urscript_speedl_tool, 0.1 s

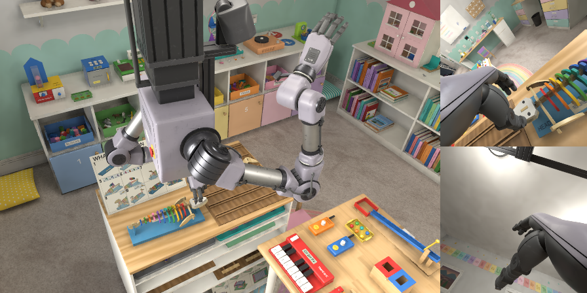R 326 423 1036, 64 -4 77, -1 -100 -4, 96, tips 15 -12 123, 26 105 124, 5 106 125, -16 106 122, -40 102 103. L -94 1240 1146, 2 100 4, -41 -2 91, 58, tips 15 -10 125, 24 -83 125, 5 -83 125, -11 -40 66, -27 -38 59. Base. Camera 1388, 1 64 77, 100 -2 0

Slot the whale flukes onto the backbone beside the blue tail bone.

speedl(in_tool([0.000, 0.000, 0.000, 0.00, 0.00, 0.00]), a=5) # right
rq_move(0) # right
set_thumb([0.000, 0.000, 0.000]) # right
set_index([0.000, 0.000, 0.000]) # right
set_middle([0.000, 0.000, 0.000]) # right
set_ring([0.000, 0.000, 0.000]) # right
set_little([0.000, 0.000, 0.000]) # right
speedl(in_tool([0.000, 0.000, 0.000, 0.00, 0.00, 0.00]), a=5) # left
rq_move(99) # left
set_thumb([0.000, 0.000, 0.000]) # left
set_index([0.000, 0.000, 0.000]) # left
set_middle([0.000, 0.000, 0.000]) # left
set_ring([0.000, 0.000, 0.000]) # left
set_little([0.000, 0.000, 0.000]) # left
set_base([-0.032, 0.064, -0.20])
